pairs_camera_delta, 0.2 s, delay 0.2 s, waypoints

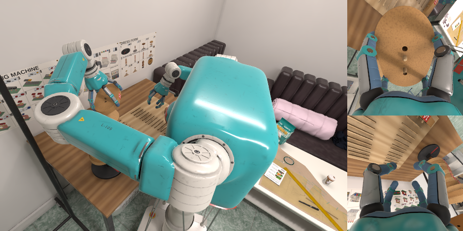R -112 -72 1041, -51 75 42, -60 4 -80, 51, tips 0 -32 123, 32 0 123, 0 32 123, -33 0 123. L -275 -73 769, 19 64 75, 63 -66 41, 124, tips 0 69 124, 70 0 123, 0 -68 123, -68 0 124. Base. Camera 917, 13 -75 -65

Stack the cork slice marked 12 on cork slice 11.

R: position x=+29 y=+22 z=+32 rotation rx=-0.5 ry=+9.0 rz=+0.2 grip=-1 thumb thumb_x=+0 thumb_y=-1 thumb_z=+0 index index_x=+0 index_y=+0 index_z=+0 middle middle_x=+0 middle_y=+1 middle_z=+0 ring ring_x=+0 ring_y=+0 ring_z=-1 | L: position x=-6 y=+5 z=-6 rotation rx=-1.2 ry=+2.9 rz=+8.6 grip=-15 thumb thumb_x=+0 thumb_y=-43 thumb_z=+1 index index_x=-66 index_y=+0 index_z=-6 middle middle_x=+0 middle_y=+67 middle_z=-9 ring ring_x=+67 ring_y=+0 ring_z=-8 | base forward=+1 left=+0 turn_left=+0.0
